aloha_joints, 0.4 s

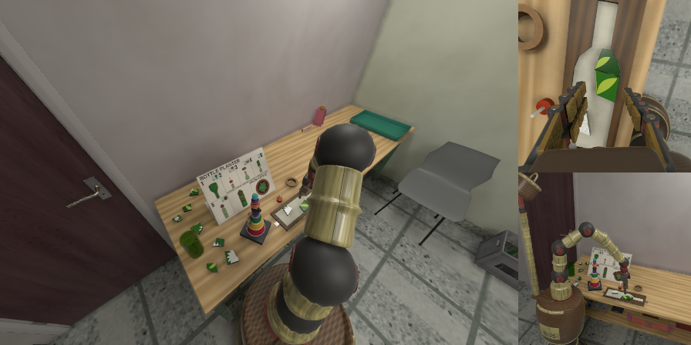R joints 58 4 42 95 1 32 20, 317 -457 105, 7 -10 -99, -98 -20 -5, 56. Torso joints 176. Base. Camera 38 132 891, 54 -46 -70, -64 -77 0
[1.014, 0.075, 0.729, 1.650, 0.009, 0.561, 0.353, 0.42, 0.176, 0.000, 0.000, 0.000]

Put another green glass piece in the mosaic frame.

[0.982, -0.185, 0.688, 1.793, -0.010, 0.477, 0.409, 0.42, 0.176, 0.000, 0.000, 0.000]
